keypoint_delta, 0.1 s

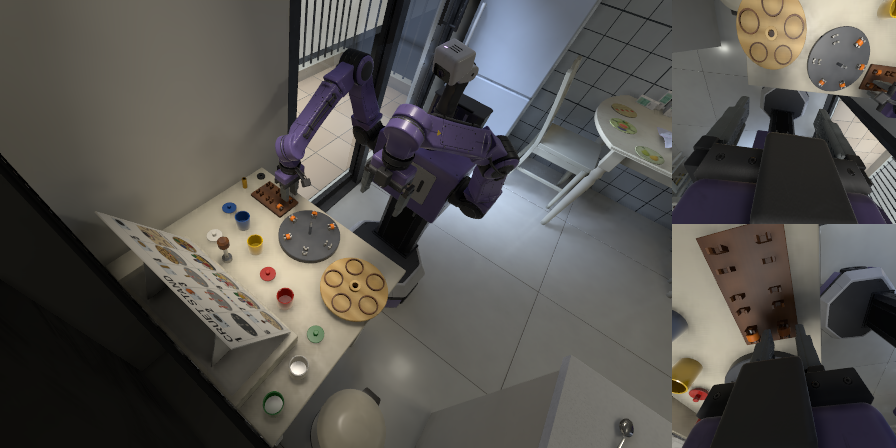R -53 833 762, 0 100 0, 63 0 78, 33. L 192 561 527, 0 100 0, -74 0 68, 94. Base. Camera 885, 11 79 61, 99 -14 0

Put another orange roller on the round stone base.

R500519500 L500500500
